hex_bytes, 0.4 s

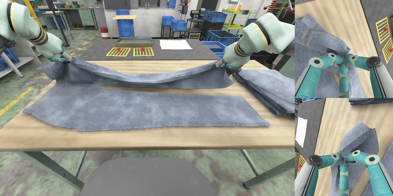R 365 246 518, 22 70 68, -21 72 -66, 4, tips 0 -10 144, 9 5 142, -9 5 143. L -393 233 552, -6 77 64, -7 -64 76, 3, tips 0 11 144, 7 -5 143, -8 -5 143. Base. Head 0 41. Camera 400, 0 66 75, 100 0 0

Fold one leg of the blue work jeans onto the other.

89283C79B81279379BECD8008008008008008008008008008207C77BC7AC7D182CEB5800800800800800800800800800800800800800800
